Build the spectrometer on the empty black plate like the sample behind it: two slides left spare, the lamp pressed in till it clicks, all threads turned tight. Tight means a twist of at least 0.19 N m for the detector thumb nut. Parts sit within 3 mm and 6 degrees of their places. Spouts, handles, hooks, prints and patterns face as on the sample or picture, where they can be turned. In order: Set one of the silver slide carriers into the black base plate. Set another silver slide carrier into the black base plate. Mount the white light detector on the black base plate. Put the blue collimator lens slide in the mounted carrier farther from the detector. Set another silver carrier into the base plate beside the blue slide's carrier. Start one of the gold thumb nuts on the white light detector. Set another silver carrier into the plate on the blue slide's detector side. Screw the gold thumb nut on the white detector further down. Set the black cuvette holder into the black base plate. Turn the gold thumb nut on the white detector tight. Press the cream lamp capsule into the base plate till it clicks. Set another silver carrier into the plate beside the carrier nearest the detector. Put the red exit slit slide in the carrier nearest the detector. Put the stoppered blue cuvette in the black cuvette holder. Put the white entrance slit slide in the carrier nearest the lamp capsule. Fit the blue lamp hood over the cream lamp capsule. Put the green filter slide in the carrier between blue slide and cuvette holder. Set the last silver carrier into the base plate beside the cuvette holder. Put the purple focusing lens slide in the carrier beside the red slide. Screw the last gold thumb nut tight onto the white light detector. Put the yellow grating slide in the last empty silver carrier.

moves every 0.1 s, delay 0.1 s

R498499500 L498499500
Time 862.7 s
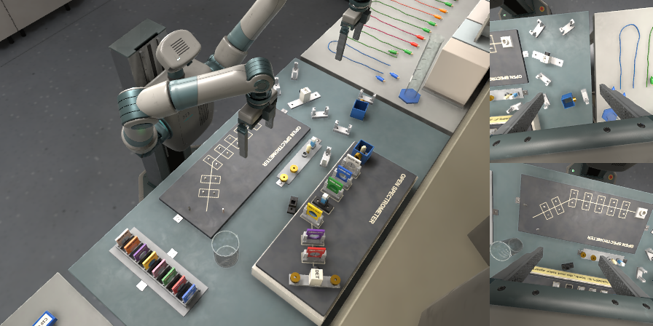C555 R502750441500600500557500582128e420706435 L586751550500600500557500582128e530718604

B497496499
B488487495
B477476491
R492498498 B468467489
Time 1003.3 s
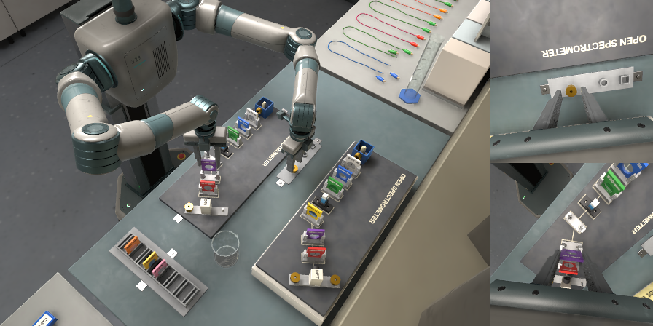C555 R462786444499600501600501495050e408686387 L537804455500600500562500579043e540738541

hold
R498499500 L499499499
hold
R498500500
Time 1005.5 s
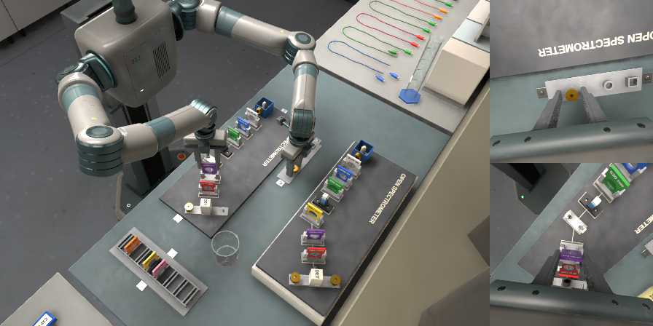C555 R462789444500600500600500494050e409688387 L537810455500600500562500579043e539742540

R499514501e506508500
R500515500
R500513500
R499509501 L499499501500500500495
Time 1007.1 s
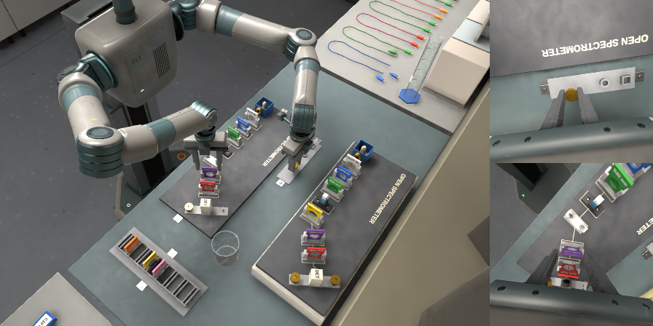C555 R462789443500600500600500498062e408688387 L537803455500600500561500579027e540738540

R474489454500483500500e447506479 L463488476500480500500
R471495447500483500500e443510479 L454494468500478500500
R469498445500482500500e441513481 L447498464500477500500
R468499445500482500505e440517483 L445498463500478500500
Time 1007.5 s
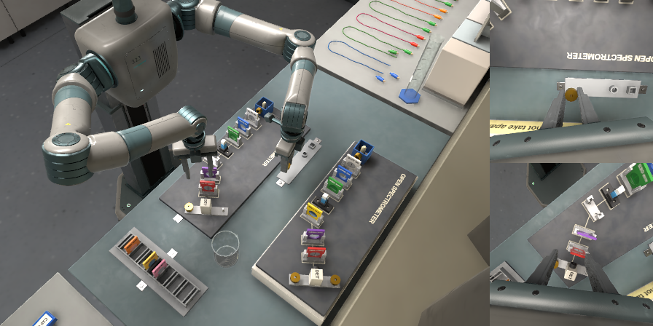C555 R454783429500600500599500516062e390688380 L526797448500600500543500590027e537735532

R469500445499482500500e443517487 L444499464500478500500
R469499445499482500500 L445499464500478500500
R470499446499483501500 L445499464499477500500
R469499446499483501500 L445499464499477500500
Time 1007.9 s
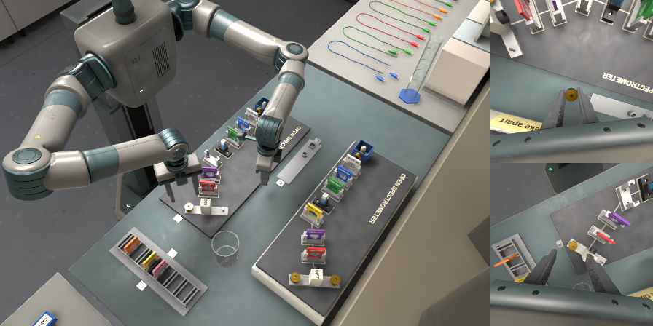C555 R444783409501600500593499537067e369694375 L508797434500600501518499598027e529736516

R470499445499482501500e454517498 L445499464499477500500e466501456
R470500445499482500500e457516500 L446499465499478501500e464500456
R470503446499482500500e461515502 L448500466499478500500
R470508447499482500500 L453503469499478500500
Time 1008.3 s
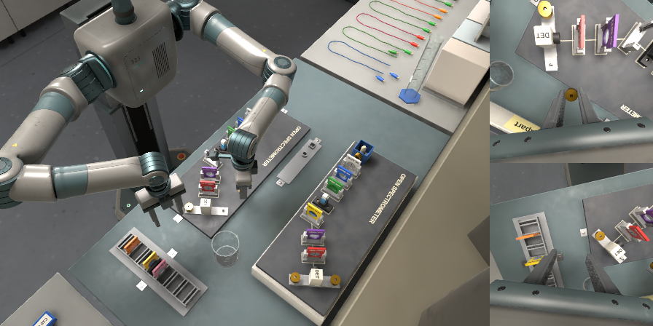C555 R434783390501600500583499555067e351700374 L489797421500600501490499600027e518736501

R471517449500482500500 L464506477499480500500
R474524453500483500500 L477508486499484500500
R481523465499486501500 L489506494499490501500
R488517479498489501500
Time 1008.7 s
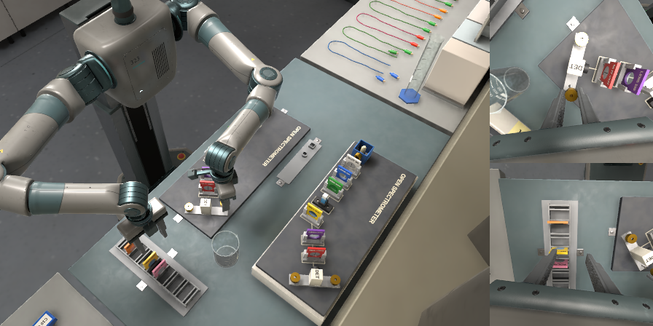C555 R424789371501600501570498572067e339707374 L475799412500600500467500594027e508738491

R495508491499493500500
L500499502500500500500
hold
hold
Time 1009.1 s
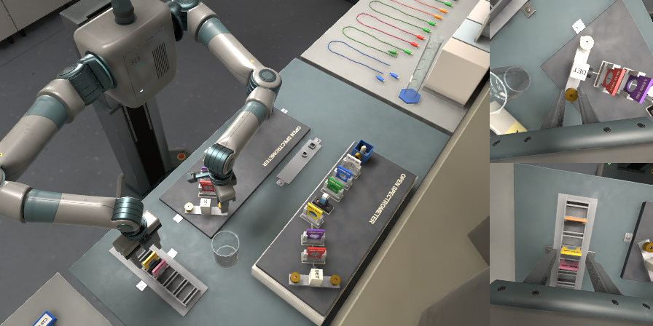C555 R421793365501600501562499578067e337710374 L475800411499600500463500593027e507739490

hold
hold
hold
L500498502
R500498503 L500498503
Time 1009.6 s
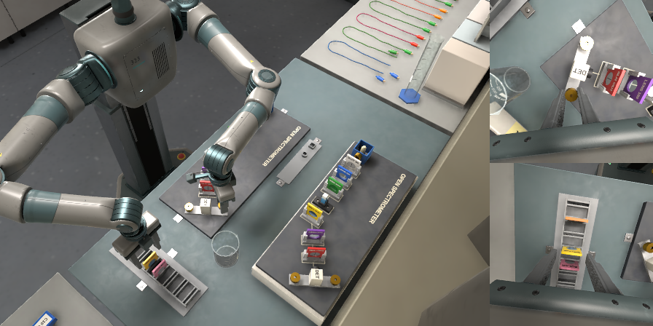C555 R421793365501600500562499578067e337710374 L474800411499600500463500593027e507739490

R501498503
hold
hold
hold
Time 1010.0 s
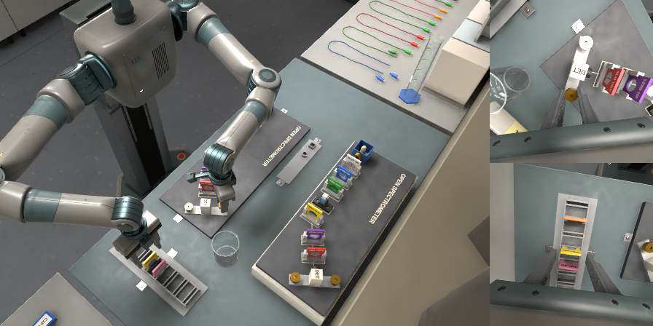C555 R421793365501600500562499578067e337710374 L475800411500600500463500593027e507739490

hold
R499504501499500501500 L500501501
R498509501 L500503501500500499500
R499516501 L500505501
R499519501 L500505501
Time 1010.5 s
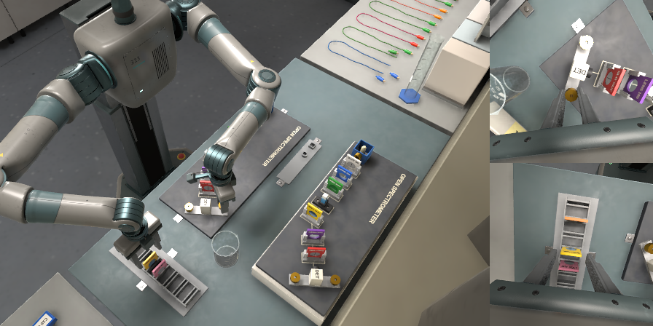C555 R421795365500600500562500578067e338710374 L475801411500600500463500593027e507739490

R500517501 L500505501
R500513502e503509498 L500504502
Re502509498 L500504502
L500503502
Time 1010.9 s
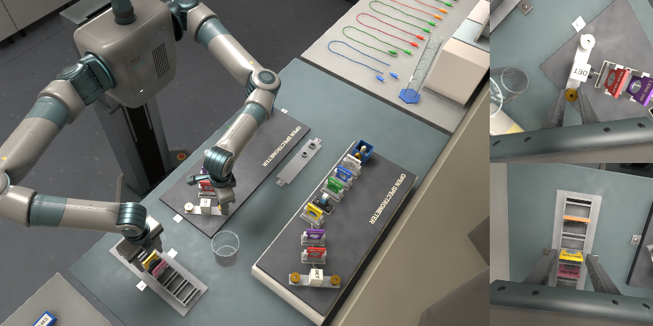C555 R421801365500600500562500578067e339713374 L475803411500600500463500593027e507740490

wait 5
R499499501
hold
hold
hold
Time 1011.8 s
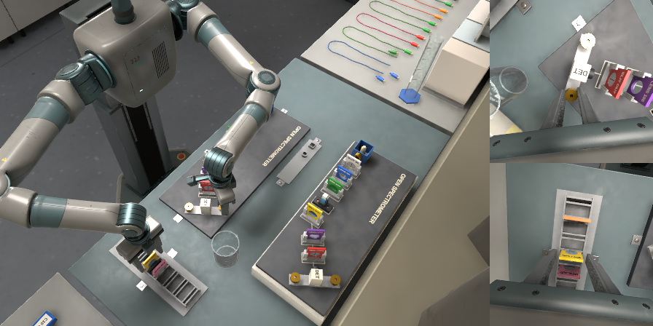C555 R421802365500600500562500578067e338714374 L475804411500600500463500593027e507740490

L500502502
L500504502
L500505502
L500504501500502500500
L500502501500512500500
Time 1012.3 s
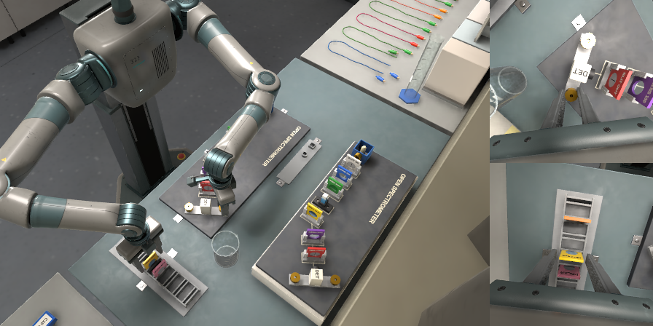C555 R421802365500600500562500578067e338714374 L475805411500600500463500593027e507741490

L499501501500526500500
L500500502500543500500
L500500502500557500500e499494497
L500500502500564500500
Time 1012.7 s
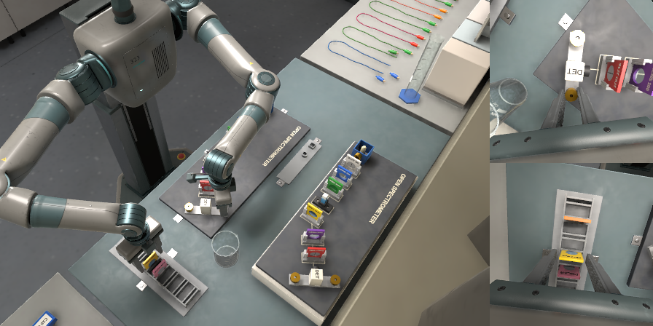C555 R421802365500600500562500578067e338714374 L475806411500600500488500599026e506741490

L500500502500567500500
L500500501500568500500e499494498
L500500501500569500500
L500500501500569500500
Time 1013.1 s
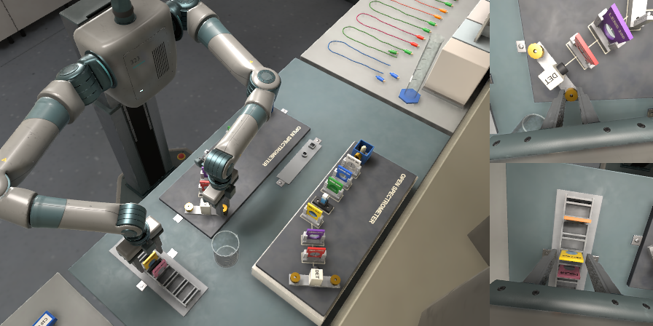C555 R421802365500600500562500578067e338715374 L475806411500600500562500579026e507739490

L500500501500569500500
L500500501500569500500e499495499
L500500501500569500500
L500500501500569500500
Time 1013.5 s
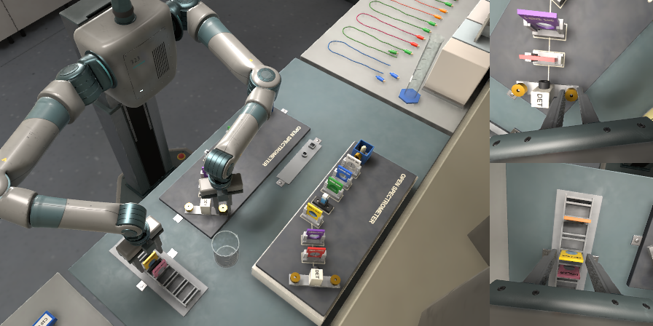C555 R421802365500600500562500578067e338715374 L475806411500600500600500508026e507737490

L500500501500568500500
L500500501500568500500e498496498
L500500501500569500500
L500500501500569500500
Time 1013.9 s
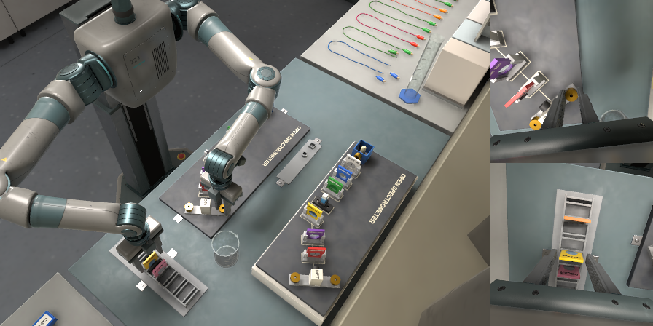C555 R421802365500600500562500578067e338715374 L475806411500600500574500433026e508736490

L500500501500569500500
L500500501500569500500e497497497
L500500501500569500500
L500500501500568500500
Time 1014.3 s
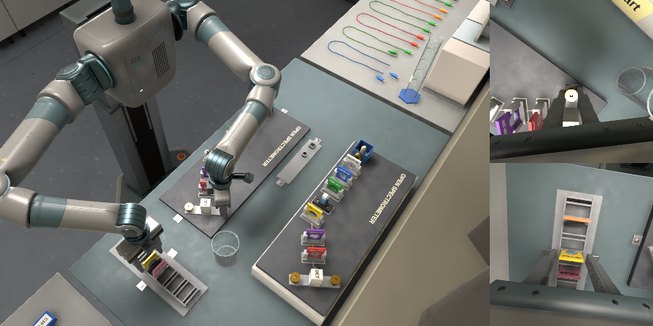C555 R421802365500600500562500578067e338714374 L475806411500600500501500400026e508735490

L500500501500568500500
L500500501500569500500e497497497
L500500501500569500500
L500500501500569500500
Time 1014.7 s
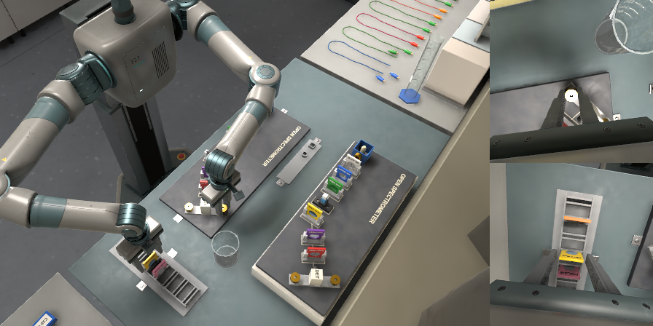C555 R421802365500600500562500578067e338714374 L475806411500600500428500431026e507734490

L500500501500567500500
L500500501500558500500
L500500501500545500500e498499499
L500500501500517500500
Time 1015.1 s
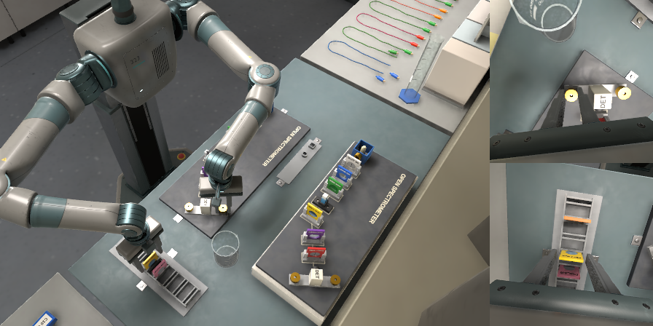C555 R421802365500600500562500578067e338715374 L475806411500600501400500502026e507733490

L500500501500490500510
L500500501500464500507
L499499502500447500500e499502500
L499498502500439500500
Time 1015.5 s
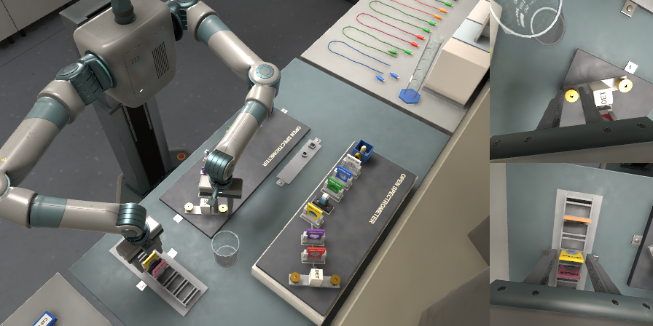C555 R421802365500600500562500578067e338714374 L475806411500600501400500503033e507733490

L499498502500436500500
L500499502500435500500e498501498
L500499502500435500500
L500499502500435499500
